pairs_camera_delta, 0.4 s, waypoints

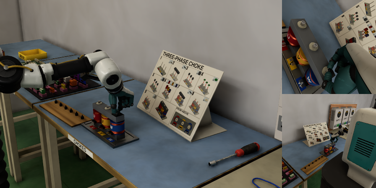R -84 76 1391, 0 94 35, 35 -33 88, 0, tips 18 35 105, 19 55 107, 6 43 71, -10 40 62, -21 39 56. Base. Camera 663, -1 -94 -35

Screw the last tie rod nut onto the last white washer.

position x=-2 y=+1 z=-3 rotation rx=+0.0 ry=+33.2 rz=+12.3 thumb thumb_x=+0 thumb_y=+5 thumb_z=-2 index index_x=+1 index_y=-6 index_z=-3 middle middle_x=+0 middle_y=+0 middle_z=-5 ring ring_x=+0 ring_y=+0 ring_z=-4 little little_x=+0 little_y=+1 little_z=-3 | base forward=+0 left=+0 turn_left=+0.0
